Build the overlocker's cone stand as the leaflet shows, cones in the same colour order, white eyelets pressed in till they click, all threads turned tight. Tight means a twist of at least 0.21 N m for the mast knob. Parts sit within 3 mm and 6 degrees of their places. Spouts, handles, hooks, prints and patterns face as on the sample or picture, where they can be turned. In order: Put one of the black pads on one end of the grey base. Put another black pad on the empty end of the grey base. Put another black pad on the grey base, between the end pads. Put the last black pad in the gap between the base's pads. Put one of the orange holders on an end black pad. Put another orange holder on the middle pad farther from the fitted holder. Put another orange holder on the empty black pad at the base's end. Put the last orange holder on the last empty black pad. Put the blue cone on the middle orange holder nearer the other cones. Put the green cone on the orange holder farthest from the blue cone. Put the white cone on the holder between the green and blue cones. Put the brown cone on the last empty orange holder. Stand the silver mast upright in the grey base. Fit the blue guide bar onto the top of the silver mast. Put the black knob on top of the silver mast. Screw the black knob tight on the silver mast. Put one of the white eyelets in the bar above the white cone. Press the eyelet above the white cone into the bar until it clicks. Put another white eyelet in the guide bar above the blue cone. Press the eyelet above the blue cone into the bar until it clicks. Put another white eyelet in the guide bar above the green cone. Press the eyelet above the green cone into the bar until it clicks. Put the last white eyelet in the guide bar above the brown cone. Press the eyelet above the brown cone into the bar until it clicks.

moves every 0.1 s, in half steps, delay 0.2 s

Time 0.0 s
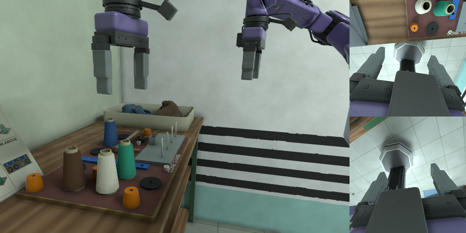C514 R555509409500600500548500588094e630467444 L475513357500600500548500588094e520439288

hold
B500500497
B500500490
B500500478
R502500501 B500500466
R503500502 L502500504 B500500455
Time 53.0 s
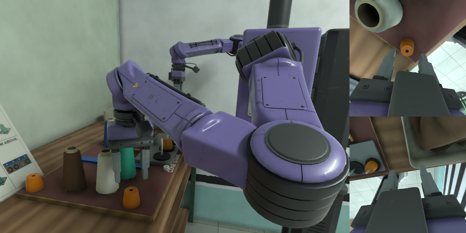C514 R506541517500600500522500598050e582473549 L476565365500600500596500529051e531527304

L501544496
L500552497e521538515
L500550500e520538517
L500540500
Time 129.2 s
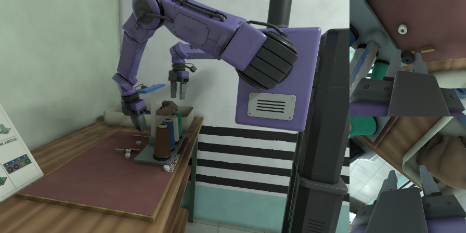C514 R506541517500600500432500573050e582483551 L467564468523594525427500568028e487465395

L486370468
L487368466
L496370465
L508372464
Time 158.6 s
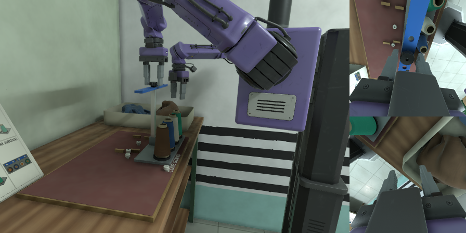C514 R506541517500600500432500573050e582483551 L481519456500600500599500484040e488453373

L500500500500358500500e552452520
L501500498500358500500
L498498499500358500500e554458524
L498498499500358500500
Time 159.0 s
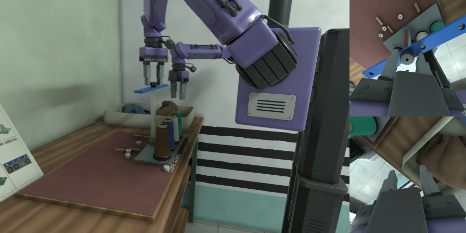C514 R506541517500600500432500573050e582483551 L481519456500600500585500553040e497445376

L500498500500358500500e560462533
L500500500500358500500
L500500500500358500500e562472537
L500500500500360500500
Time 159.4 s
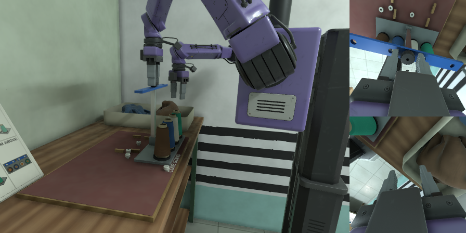C514 R506541517500600500432500573050e582483551 L481519456500600500519500598040e506437380

L498500499499362502500
L500498500500372500500e558484539
L500498500500410500500
L500498500500452500500
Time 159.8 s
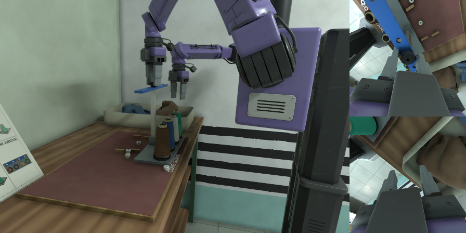C514 R506541517500600500432500573050e582483551 L481519456500600500434500575040e517433387

hold
hold
L500500500500500500500
L500500500
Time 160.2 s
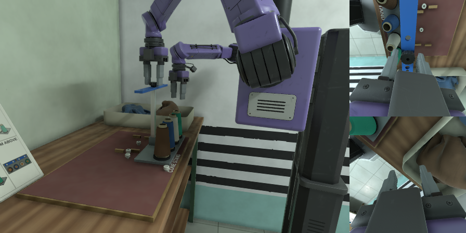C514 R506541517500600500432500573050e582483551 L481519456500600500410500543040e522432390

L500500500500500500460
hold
hold
hold
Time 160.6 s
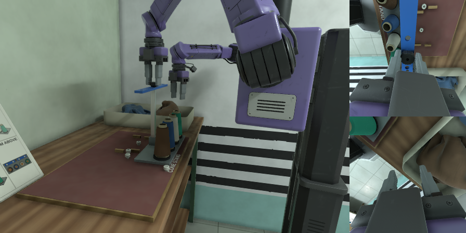C514 R506541517500600500432500573050e582483551 L481519456500600500410500543029e522432390

L501500498500522500500
L501500498500564500500
L501500498500604500500e453512466
L500500500500628500500
L500500500501636498500
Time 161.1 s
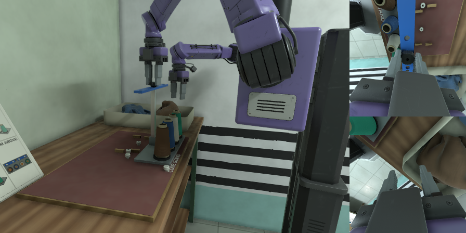C514 R506541517500600500432500573050e582483551 L481519456500600500415500553029e521432389

L500500500501640498500e431528458
L500500500501640498500
L500500500500642500500e431538463
L500500500500640500500
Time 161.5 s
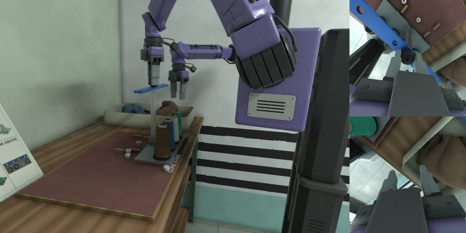C514 R506541517500600500432500573050e582483551 L481519456500600500475500597029e511435383

L501500498500642500500
L501500498501640498500e441548473
L501500498501642498500
L500500500500640497500e443556479
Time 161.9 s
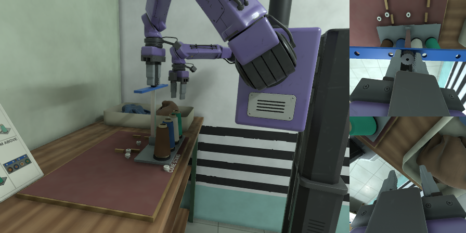C514 R506541517500600500432500573050e582483551 L481519456500600500544500590029e501441377

L500500500500640497500
L502500501498640499500
L502500501501642498500e458556487
L503500500501642498500
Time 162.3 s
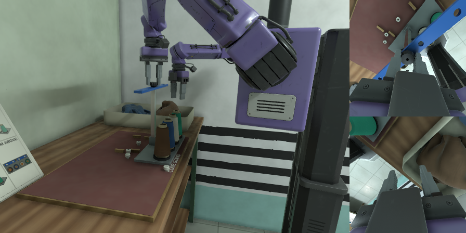C514 R506541517500600500432500573050e582483551 L481519456500600500598500520029e491450374

L501500498501642498500e460562491
L501500498500640500500
L502500501498640499500e467560501
L502500501498640499500
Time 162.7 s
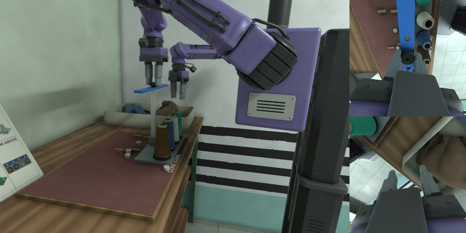C514 R506541517500600500432500573050e582483551 L481519456500600500582500442029e485459372

L502500501498642499500
L501500498501642498500e476558503
L501500498501642498500
L501500498501640498500e480564508
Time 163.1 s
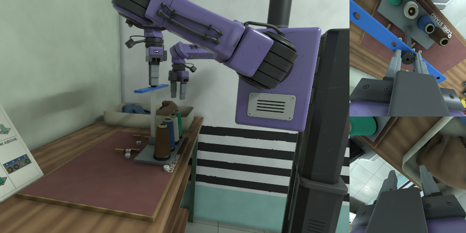C514 R506541517500600500432500573050e582483551 L481519456500600500515500401029e480468372

L500500500500636500500
L502500501500612500500
L502500501500570500500
hold
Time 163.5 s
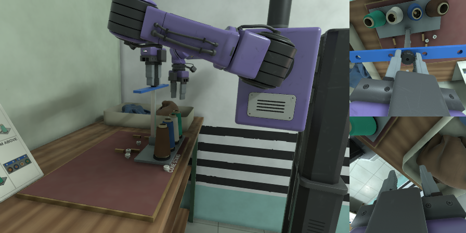C514 R506541517500600500432500573050e582483551 L481519456500600500439500421029e477478373

hold
hold
L500500500
L500500500500502500500
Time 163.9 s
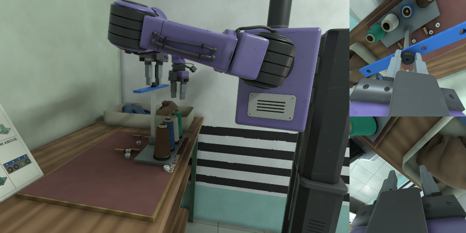C514 R506541517500600500432500573050e582483551 L481519456500600500418500443028e476481374

L500500500500514500500
L500500500500526500500
L500500500500524500500
L500500500500516500500
hold
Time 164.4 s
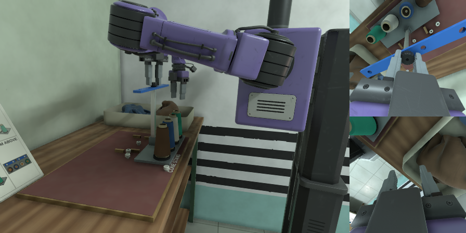C514 R506541517500600500432500573050e582483551 L481519456500600500415500447028e476481374

hold
hold
L501500498500496500500e499506502
L501500498500490500500
L500500500500488500500
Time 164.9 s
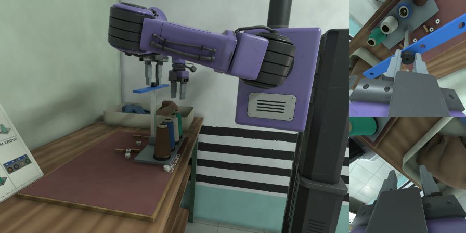C514 R506541517500600500432500573050e582483551 L481519456500600500412500452028e476482374

hold
hold
hold
L500500500500500500512
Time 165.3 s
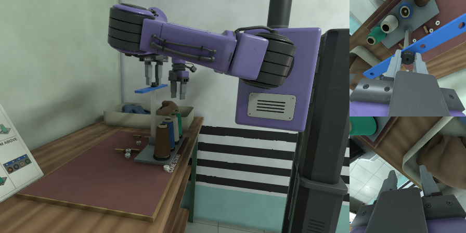C514 R506541517500600500432500573050e582483551 L481519456500600500415500448028e476482374

hold
hold
hold
L501498498500494500500
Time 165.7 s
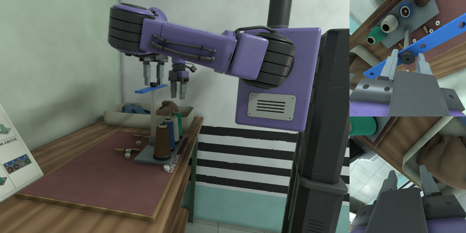C514 R506541517500600500432500573050e582483551 L481519456500600500415500448040e476482374

L501500498500460500500
L501500498500420500500
L500500500500388500500e511454491
L500498500500372500500
L500498500500368500500e516450492
